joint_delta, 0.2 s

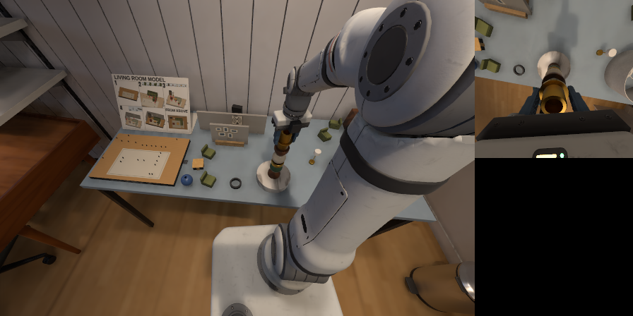R joints 8 2 126 0 52 165, 424 -49 279, 1 0 -100, 13 -99 0, 55. Torso joints 509. Base. Camera -3 146 752, 60 -3 -80, -6 -100 0

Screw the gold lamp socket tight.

R500500500500500500510 B500500500
